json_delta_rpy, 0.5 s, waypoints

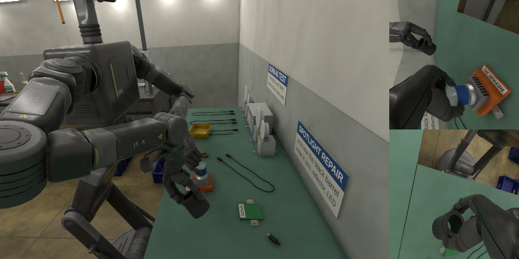R 336 -282 151, 61 -12 -79, -70 39 -60, 52, tips 15 12 125, 24 79 125, 6 79 126, -10 43 56, -22 42 51. L 332 -43 88, 62 -1 -79, 2 100 0, 26, tips 15 -18 124, 15 -73 125, 7 -45 62, -10 -42 56, -22 -41 51. Base. Camera 428 -756 587, -13 90 -42, 99 12 -6

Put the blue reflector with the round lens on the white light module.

{"right": {"position": {"x": -0.1, "y": 0.2, "z": 0.2}, "grip": 0.38, "thumb": {"thumb_x": 1.2, "thumb_y": 20.0, "thumb_z": -2.5}, "index": {"index_x": -1.2, "index_y": -11.2, "index_z": -1.0}, "middle": {"middle_x": 0.0, "middle_y": -8.1, "middle_z": -1.5}, "ring": {"ring_x": -0.2, "ring_y": 0.3, "ring_z": -0.1}, "little": {"little_x": 0.5, "little_y": -0.3, "little_z": 0.4}}, "left": {"position": {"x": -0.3, "y": -0.1, "z": -0.5}, "rotation": {"roll": 0.0, "pitch": 0.1, "yaw": 0.0}, "grip": 0.32, "thumb": {"thumb_x": -0.5, "thumb_y": 3.0, "thumb_z": 0.2}, "index": {"index_x": -0.3, "index_y": -3.0, "index_z": 0.2}, "middle": {"middle_x": 0.0, "middle_y": 0.7, "middle_z": 0.8}, "ring": {"ring_x": -0.2, "ring_y": -0.3, "ring_z": -0.3}, "little": {"little_x": 0.6, "little_y": -0.2, "little_z": 0.7}}}
